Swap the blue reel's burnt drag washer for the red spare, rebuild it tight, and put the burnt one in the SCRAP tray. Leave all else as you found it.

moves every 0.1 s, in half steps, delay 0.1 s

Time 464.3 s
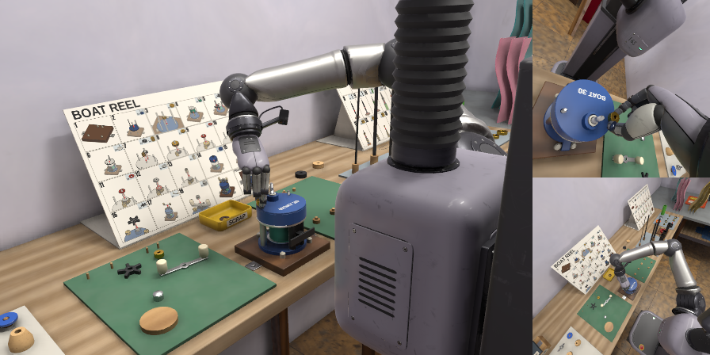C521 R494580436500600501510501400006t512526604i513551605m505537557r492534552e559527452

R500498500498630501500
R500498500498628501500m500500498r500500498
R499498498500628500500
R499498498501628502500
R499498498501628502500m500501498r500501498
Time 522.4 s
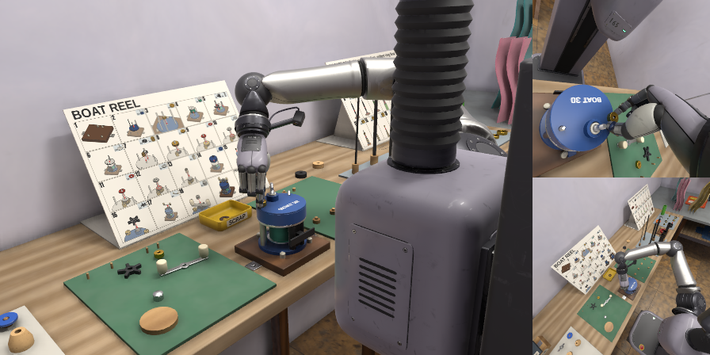C521 R494580436500600500490500400007t513525605i513553606m506537562r492534555e567534456

Rt501510497i502490497m500500498r500500498
Rt501515495i502485494m500500497
R499498498500502500500r500500497
R499498498500514500500t501515495i503485494m500500497
R499498498500528500500i503485495m500500497r500500498e525508501
R499498498501538502500r500500498
R499498498501542502500
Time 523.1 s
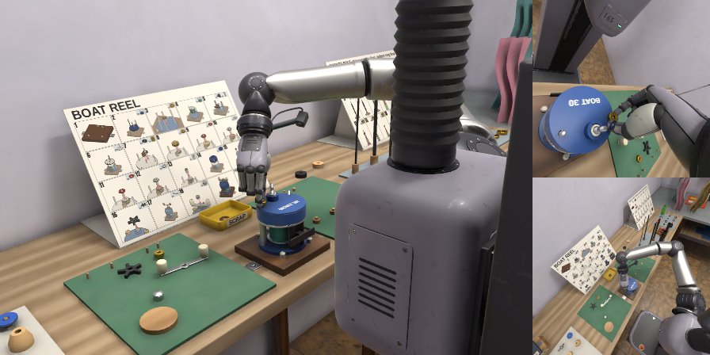C521 R494580436500600500480500402005t512526604i514551605m506537557r492534552e568534456

R499498498500542500500m500500497r500500498
R499498498500542500500
R500498500500542500500t504514496r500500498
R499498498500540500500m500501498r500501498
R499498498500530500500t507514496
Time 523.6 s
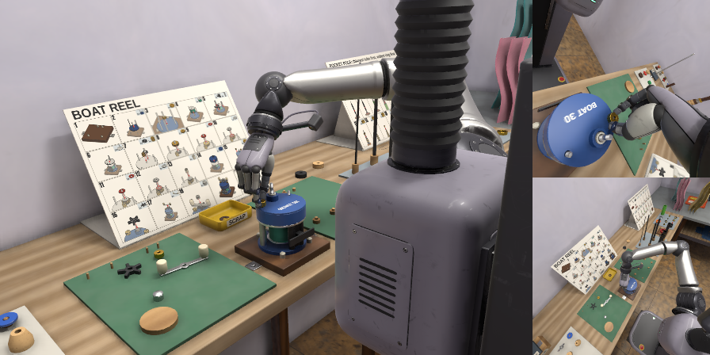C521 R494580437500600500450500413005t509527604i515551606m506537554r492534549e576535455

hold
hold
Rr499501499
hold
R503498496500502500500
R503498496502520499500
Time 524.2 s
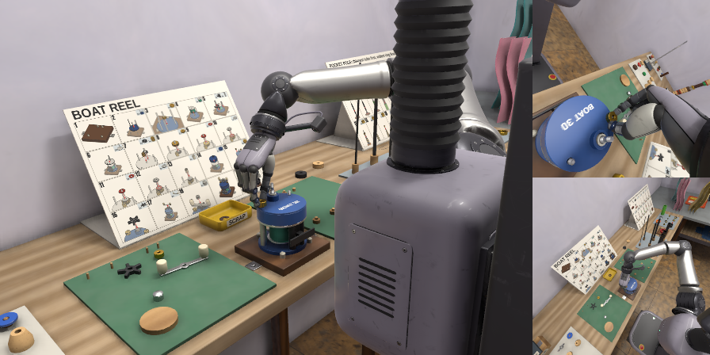C521 R494580437500600500442500419005t511527604i515550606m506538553r491536547e579535454

R504500498502542499500t507515495i501487495
R503498496500558500500
R503498496500562500500
R503500496500564500500
R502500495500560500500t506511496
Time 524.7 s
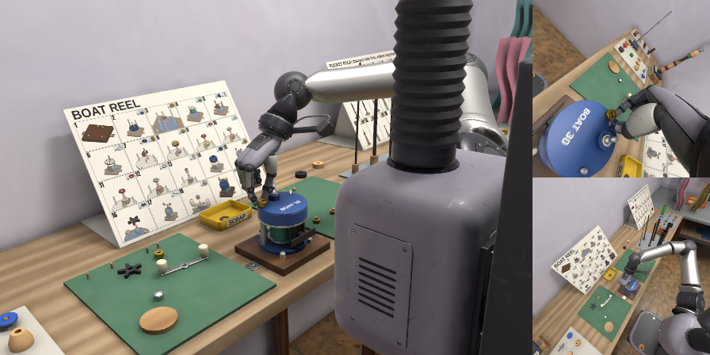C521 R494580437500600500418500443000t513532603i514547605m506538553r491536547e585534452

R500500496500542500500t499507498i501492497
R500500496500522500500t499506498i501493497e510504497
hold
Rt500507498i501492497
Rt499496502i499505502m499499509r501498508
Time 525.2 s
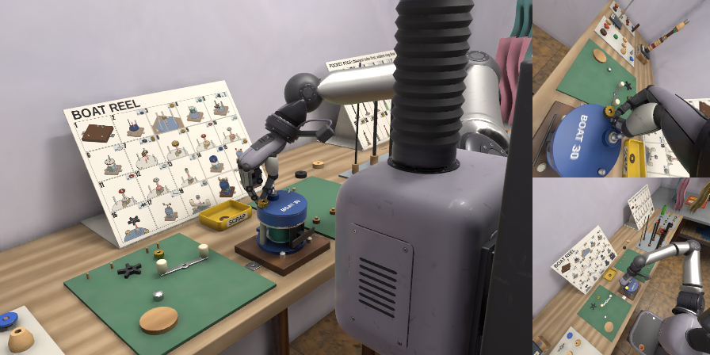C521 R494580437500600500407500464000t513535602i514543603m506538553r491536547e589534451

R501500497500504500500t500499501i500501501
R501500497500522500500t499495502i499505502
R499500498500542500500t500502499i500498499
R499502498500558500500t501508497i501493497m500500498r500500498
R499502498500564500500t501510497i502491497
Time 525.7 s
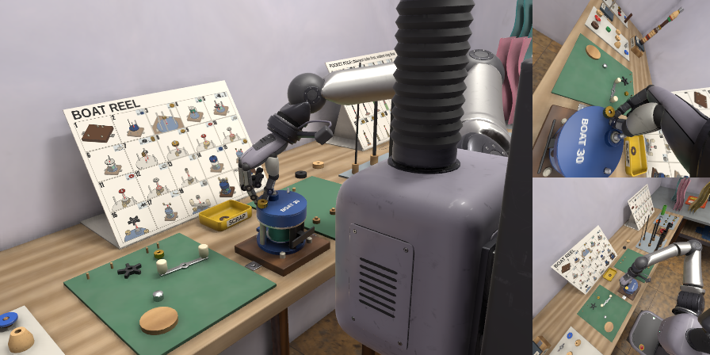C521 R494580437500600500402500479000t513533603i514545604m505537562r492534555e590533450

R499500498500564500500t502510497i502491497
R499500498500560500500i502491496m501500497r500500498
R500500500500542500500t501506498i500495498r500500498
R499500498500522500500t501504499i500497499m500500497r500500498
Rt501499500i499501500m500500497r500500498
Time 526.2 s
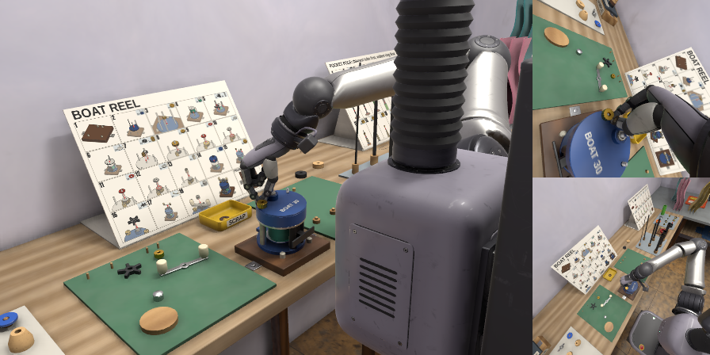C521 R495580437500600500402500520000t512535603i515543604m506537557r492534551e591527447

Rt501497501i499504501m500500499r500501499
Rm500500502r500500501
Rt501497501i499505501m500500504r500499505
Rt501489501i498513501m500500504r500499505
Rt501484501i498518501m500501503
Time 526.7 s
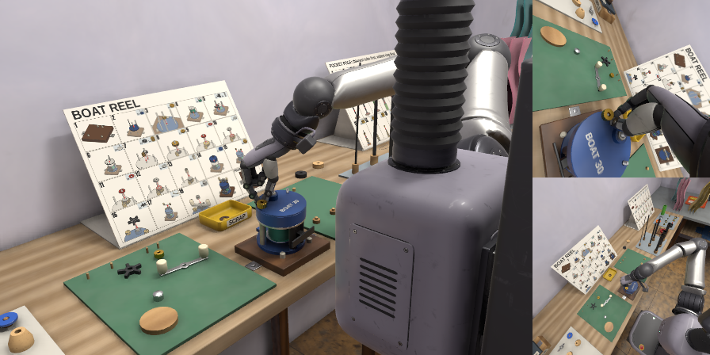C521 R495580437500600500402500522000t512532604i514546604m505537558r492534553e591527447

Rt501484500i498518501m500500502
Rt501490499i499511500m500500502
Ri500499500
hold
Rt501500500i501495500m500500501
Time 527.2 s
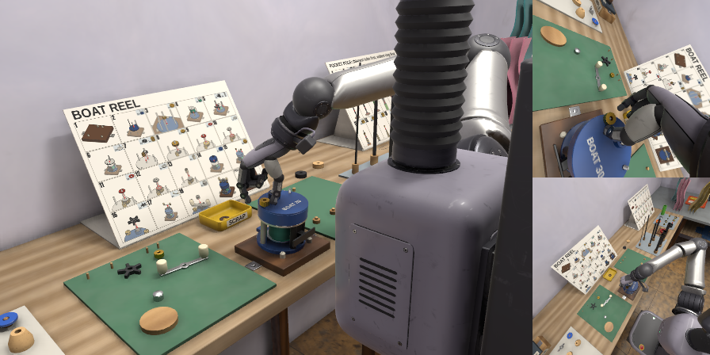C521 R495580437500600500402500522021t513516604i512562605m506537562r492534555e591527447

Rt500502501
Rt500503501
Rt500503501i500499500
Rt500504500
hold
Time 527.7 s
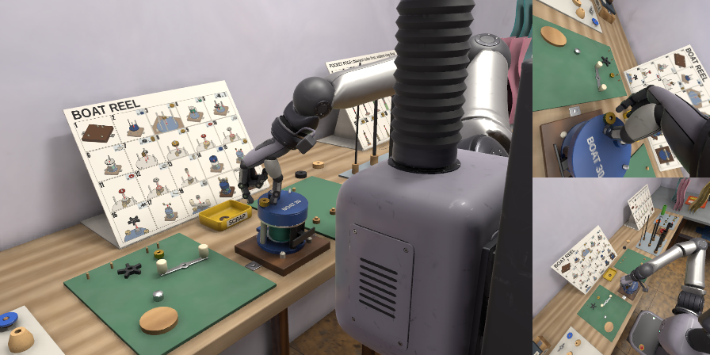C521 R495580437500600500402500522018t513517605i513558605m506537562r492534555e591527447

Rt499504500
hold
Rt499504500
hold
hold
Rt499503499
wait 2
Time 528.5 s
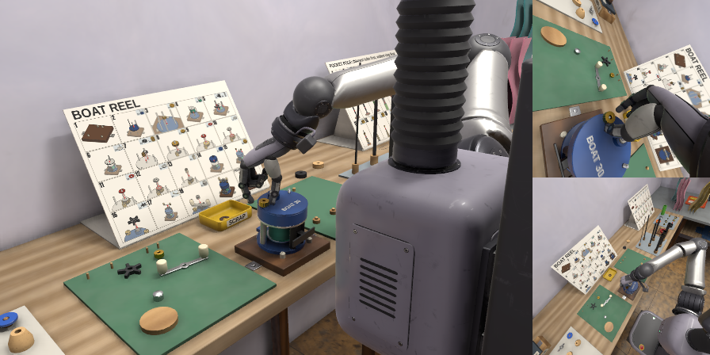C521 R495580437500600500402500522014t513521605i513558605m506537562r492534555e591527447

R500498500
R500494500
R497492499
R497488499t500501500
R498480496
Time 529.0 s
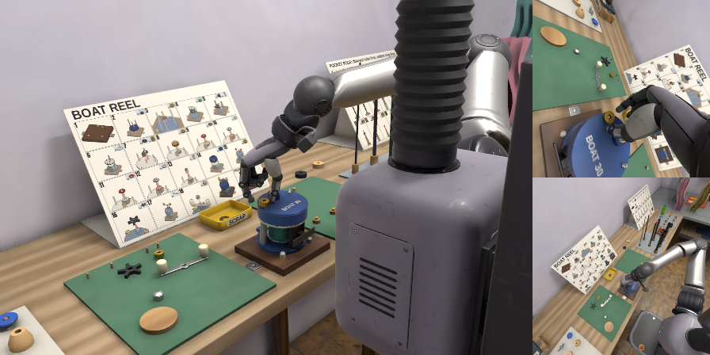C521 R495580437500600500402500522013t512522604i513558605m506537562r492534555e591527447

R499468498t501500500e503498496
R499460498e503496496
R499458498t501499500e502494495
R499458498t500498500e502492495
R499460498
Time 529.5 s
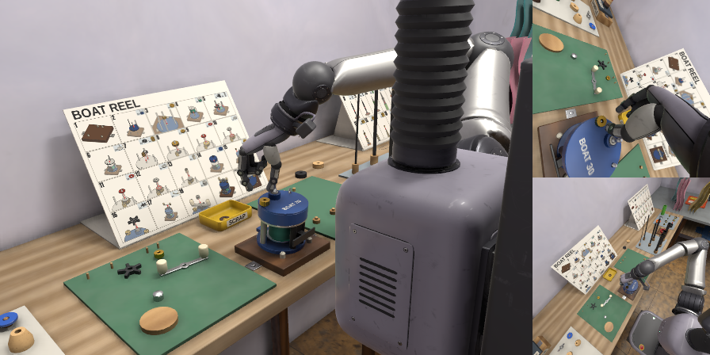C521 R495573437500600500402500522013t513522604i513558605m506537562r492534555e591526446

R499472498t500499500
hold
R499494498
hold
hold
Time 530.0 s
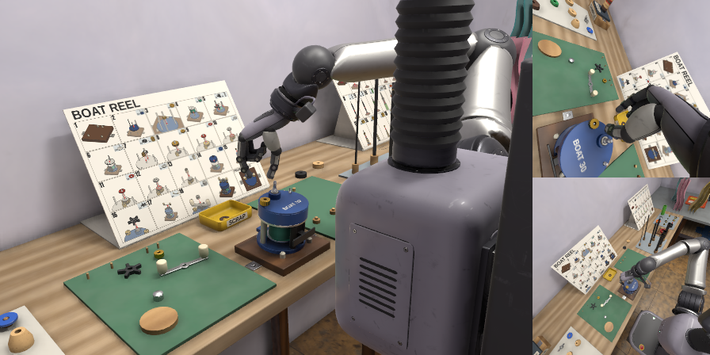C521 R495568437500600500402500522015t513520604i513558605m506537562r492534555e592524445

hold
Rt500497501i500505501m499500503
Rt500488502i500515502m499503518
Rt500477501i503523501m498521536
Rt500473498i506524498m498542539
Rt500480497i506517497m501544526
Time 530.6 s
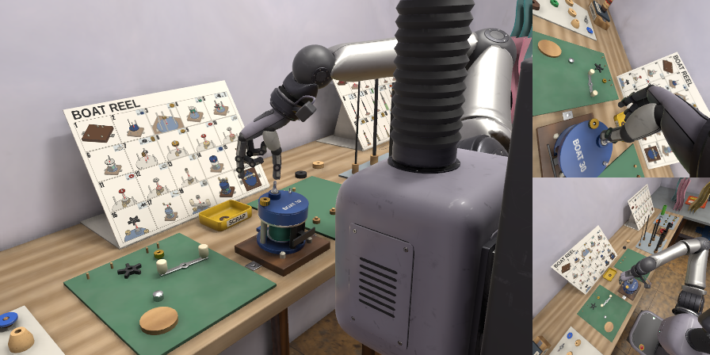C521 R495568437500600500402500522043t512505606i514577607m504545589r492534555e592524445

Rm502534507
Rm502519500
Ri501502499
hold
R500500500500506500500t500510501i501494501m500491500
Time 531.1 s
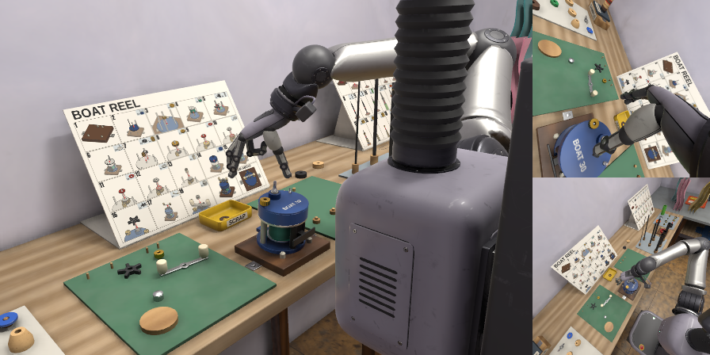C521 R495568437500600500402500522081t512490603i519588605m505589605r492534555e592524445

R505500506500520500500t500515501i501489500m500488500e501506502
R510500511500532500500t500514501m500489500e504508503
R513498513500540500500t500511500m500489500e504508503
R514498515500542500500t500511500i500493499m500488500e501506502
R516498514502542499500t500511500i500488500m500488500e499506503
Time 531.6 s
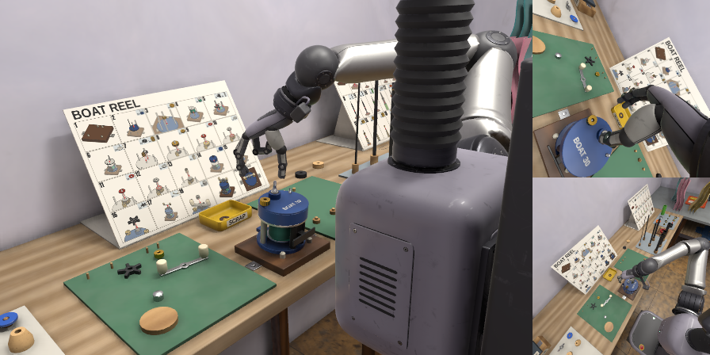C521 R497568439500600500408500540056t512506605i520575605m505575606r492534555e592525445

R516500514502542499500t500505500i500488500m500490500
R514500515500542500500t500503500i500495500m500495500
R513498512500538500500t500500499m500499500
Rt500505499i499498500m500498499
Rt500499500i500499500m500499500
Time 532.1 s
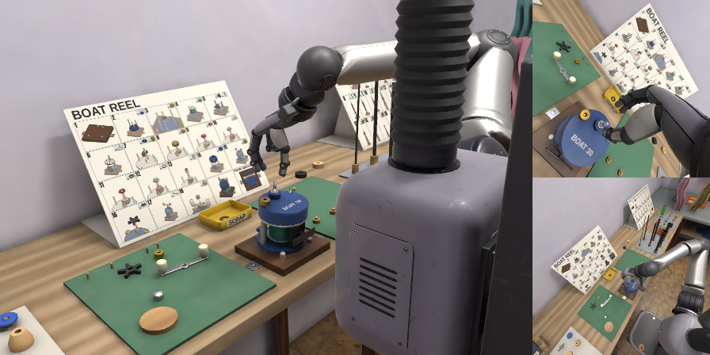C521 R500568442500600500425500566037t512514604i520565605m505564606r492534555e592525445

R500500500t500504500i500497500m500496499
Rt500500501i500499500m500499500
Rt500505500i500498500m500498500
Rt500499500i500499500m500501500
Rt500499500i501500500
Ri500501500
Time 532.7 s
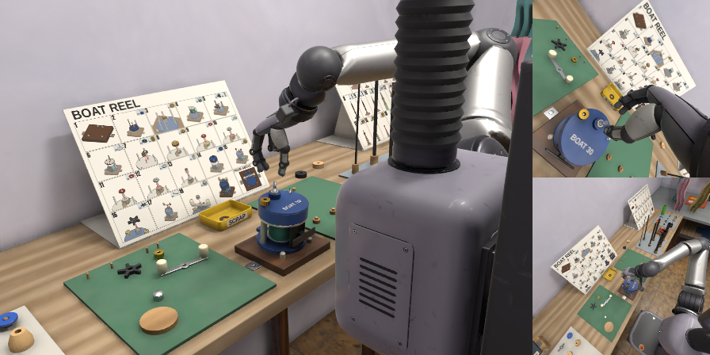C521 R500568442500600500426500567032t512517605i520561605m505561605r492534555e592524445

hold
R499500498
R501504497504502503500
R504508496507502505500e510518506
R506512495509500509500e513526507
R506512495510500511500e515530508
R504514494509500509500e515526508
